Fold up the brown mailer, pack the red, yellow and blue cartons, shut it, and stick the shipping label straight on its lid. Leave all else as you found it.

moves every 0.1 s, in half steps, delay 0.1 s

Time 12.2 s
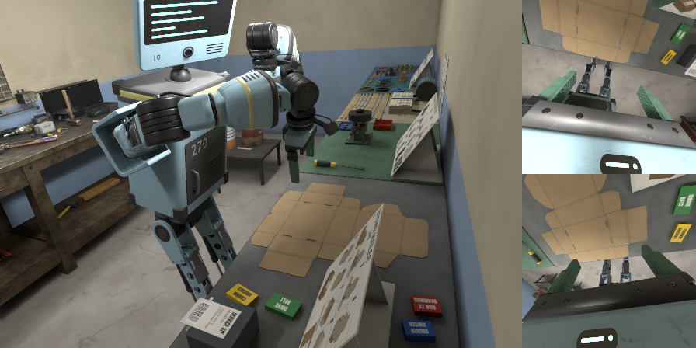C526 R518595453502598517457516411110e443545424 L497569497499600499459499409110e518544566

R500498470480496503500
R500498475483498502500
R502496480488498500500
R500496488491498500500
R499498493
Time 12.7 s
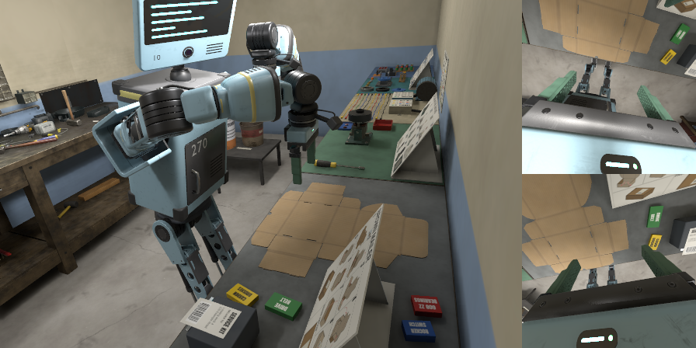C526 R518594446500600502460502409110e444543426 L497569497499600499459499409110e518544566

R499500497497500501500
hold
hold
hold
R504536500500500500480 L525528516500500500490e515496531
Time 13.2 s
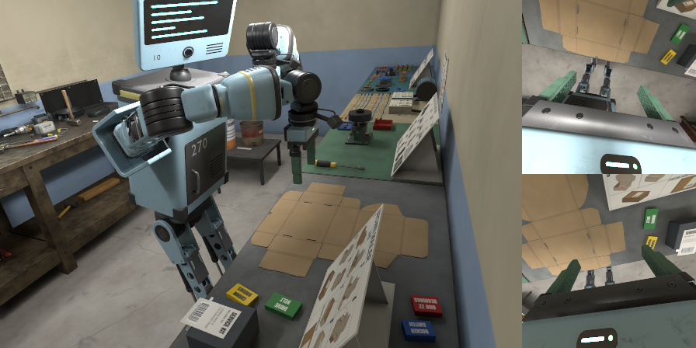C526 R518594446500600500460500408110e444542426 L497569497499600499459499409110e518544566

R509572500499500502460 L551556533501500498477e525490562
R513592501499500502460 L568572542e527492572
R515588502498500499460 L570570543502500501479e528510566
R512594500497500501462 L570574543e531532556
R512598500497500501460 L570578543503500499488
